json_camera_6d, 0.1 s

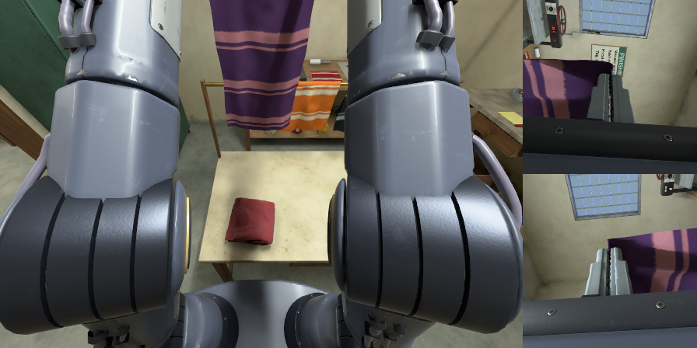R 104 -434 323, -7 -77 64, 0 64 77, 2. L -93 -433 322, 6 -77 64, 1 -64 -77, 2. Base. Head 0 50. Camera 1599, 0 -64 -77
{"right": {"position": [0.104, -0.434, 0.323], "rotation": [0.998, -0.048, 0.044, -0.003, 0.640, 0.769], "gripper": 0.002}, "left": {"position": [-0.093, -0.433, 0.322], "rotation": [-0.998, -0.052, 0.037, 0.005, -0.641, -0.767], "gripper": 0.002}, "base": [0.000, 0.000, 0.000], "head": [0.000, 0.872]}

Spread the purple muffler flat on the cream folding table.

{"right": {"position": [0.101, -0.434, 0.323], "rotation": [0.998, -0.049, 0.044, -0.002, 0.640, 0.768], "gripper": 0.000}, "left": {"position": [-0.096, -0.433, 0.322], "rotation": [-0.998, -0.051, 0.038, 0.004, -0.642, -0.767], "gripper": 0.000}, "base": [0.000, -0.055, 0.000], "head": [0.002, 0.871]}
